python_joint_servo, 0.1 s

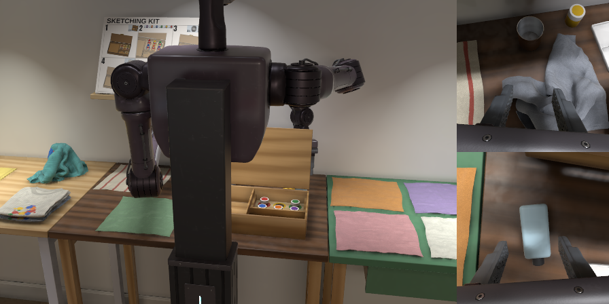R joints 85 29 -113 69 -73 10 -63, 516 -231 85, -17 -4 -98, -22 97 0, 62. L joints -4 -3 12 106 -36 -69 9, 523 213 92, 51 -14 -85, -27 -96 0, 48. Torso joints 820. Base. Camera -1165 -255 814, 92 16 -36, 17 -99 -1
right.servo_j([1.483, 0.512, -1.980, 1.197, -1.273, 0.168, -1.094])
right.gripper.move(0.062)
left.servo_j([-0.069, -0.057, 0.209, 1.851, -0.632, -1.199, 0.157])
left.gripper.move(0.048)
torso.move(0.820)
base.move(0.000, 0.000, 0.000)

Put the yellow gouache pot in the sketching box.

right.servo_j([1.483, 0.511, -1.981, 1.194, -1.273, 0.169, -1.095])
left.servo_j([0.020, -0.048, 0.176, 1.752, -0.636, -1.186, 0.135])
